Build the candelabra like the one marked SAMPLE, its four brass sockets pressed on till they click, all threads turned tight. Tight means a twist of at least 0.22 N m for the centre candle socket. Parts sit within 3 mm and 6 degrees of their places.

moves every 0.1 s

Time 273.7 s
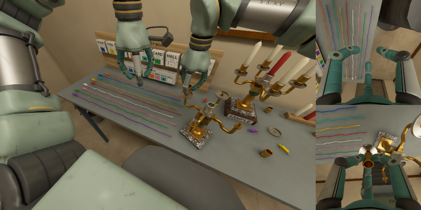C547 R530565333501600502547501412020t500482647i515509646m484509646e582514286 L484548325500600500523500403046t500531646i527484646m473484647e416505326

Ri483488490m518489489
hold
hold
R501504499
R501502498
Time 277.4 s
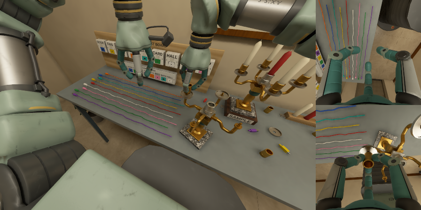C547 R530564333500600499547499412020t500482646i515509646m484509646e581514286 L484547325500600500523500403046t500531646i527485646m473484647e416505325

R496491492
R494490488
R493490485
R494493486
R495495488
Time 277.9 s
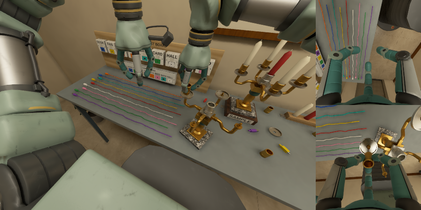C547 R528561329500600499547499412020t500482646i516509646m484509646e581512285 L484547325500600500523500403046t500531646i527485646m473484647e416505325

hold
hold
R500498497499500500500
hold
hold
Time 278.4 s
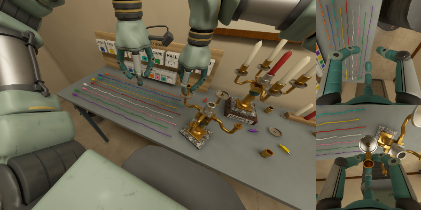C547 R527561328500600498547499412020t500482647i516509646m484509646e581511284 L484547325500600500523500403046t500531646i527484646m473484647e416505325

hold
R502499501
R504500504
R507501508
R509502511
R509503510500500499500
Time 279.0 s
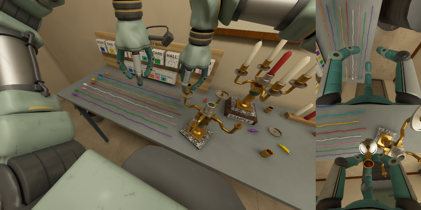C547 R528562330500600498547499412020t500482647i516509646m484509646e581512285 L484547325500600500523500403046t500531646i527484646m473484647e416505325

R507504507
R504505503
R502506501
R501507499
R501508499
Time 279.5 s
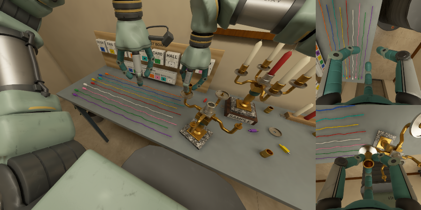C547 R530564333501600498547498412020t500482646i516509646m484509646e580513285 L484547325500600500523500403046t500531646i527484646m473484647e416505325

R501507498
R501508498
hold
R501507499
hold
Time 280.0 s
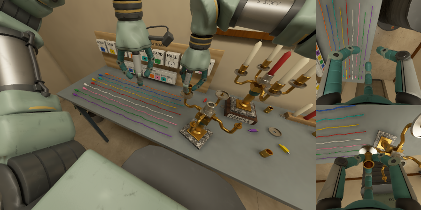C547 R530565333501600499547499412020t500482646i515509646m484510646e581514286 L484547325500600500523500403046t500531646i527485646m473484647e416505326

hold
R501505498
R501503498
R501500498500500500500
R500496498
R498493495
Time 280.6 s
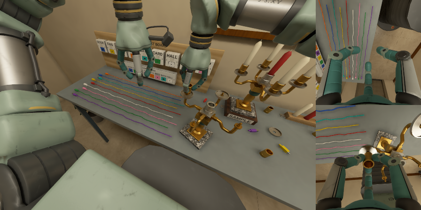C547 R530564333501600499547499412020t500482646i516509646m484510646e581513286 L484547325500600500523500403046t500531646i527485646m473484647e416505325

R496491492
R494490488
R493490485
R494493486
R495495488
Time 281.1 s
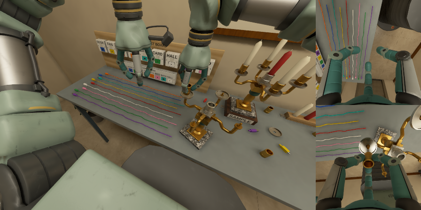C547 R528561329501600499547499412020t500482646i516509646m484510646e581511284 L484547325500600500523500403046t500531646i527484646m473484647e416505325

R497497493499500500500
R499498496
hold
hold
hold
R502499500
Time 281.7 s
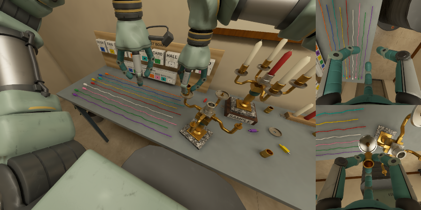C547 R527561328501600498547498412020t500482646i516509646m484510646e580511284 L484547325500600500523500403046t500531646i527484646m473484647e416505325

R504500504
R506501509t501517491i482489490
R507502513500500501500
R507502512
R506503509
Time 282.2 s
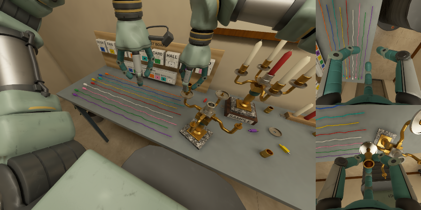C547 R529562332500600498547498412020t500482646i516509647m484510646e580512285 L484547325500600500523500403046t500531646i527484646m473484647e416505325

R504505505e500509505
R502506502
R501507499
R500508498
R500507498
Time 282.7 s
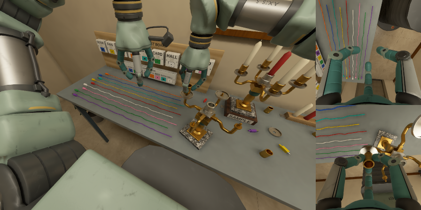C547 R530565333500600498547498412020t500483646i516509647m484510646e581514286 L484548325500600500523500403046t500531646i527484646m473484647e416505325

R501508498
hold
hold
hold
R501505499
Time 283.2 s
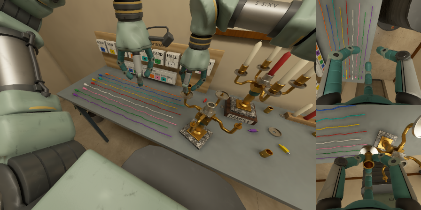C547 R530565333500600498547499412020t500483646i515509646m484510646e581515287 L484548325500600500523500403046t500531646i527484646m473484647e416505326

R501503498
R501499498500500500500
R500496497
R499493495
R497491492t501515492
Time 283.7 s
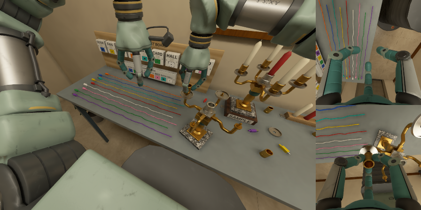C547 R529564333500600498547498412020t500483646i516510647m484510646e580514286 L484548325500600500523500403046t500531646i527484646m473484647e416505325

R494490488
R493490485
R493493486
R495495489
R497497493
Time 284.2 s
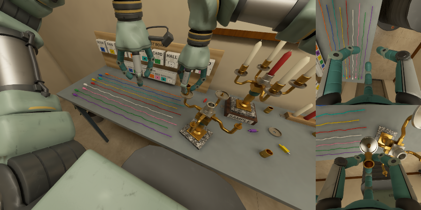C547 R527562329500600498547499412020t500483646i516509647m484510646e581512285 L484548325500600500523500403046t500531646i527485646m473484647e416505325

hold
R500498497
hold
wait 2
R502499501499500500500
R504500504
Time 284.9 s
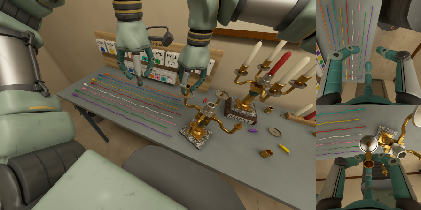C547 R527561328500600498547498412020t500483646i516509647m484510646e581512285 L484548325500600500523500403046t500531646i527485646m473484647e416505325

R507501507498500499500
R508502510498500499500
R508503509498500498500
R506504507
R504505503
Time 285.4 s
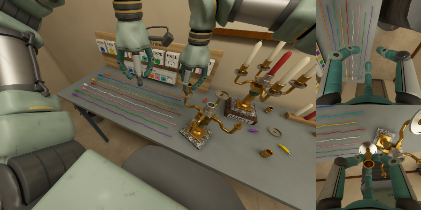C547 R529563332502600495547495412020t500483646i516509647m484510646e579512286 L484548325500600500523500403046t500531646i527484646m473484647e416505325

R502506501
R501507499
R501507498
R500507498
R500507498t501515493i481488489
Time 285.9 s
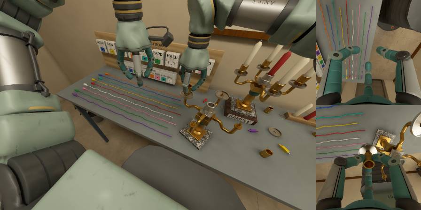C547 R530565332502600496547495412020t500483645i516509647m484510646e579514286 L484548325500600500523500403046t500531646i527485646m473484647e416505325

hold
R501506499
hold
hold
hold
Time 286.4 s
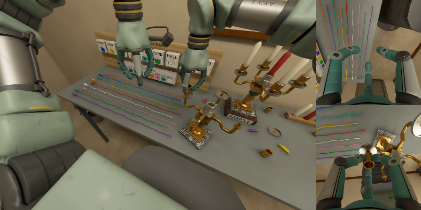C547 R530565333502600496547495412020t500483645i515510646m484510646e579514287 L484548325500600500523500403046t500531646i527485646m473484647e416505326

R501504498
R501503498
R501499498
R500496497
R498493495
R496490492
R494489488
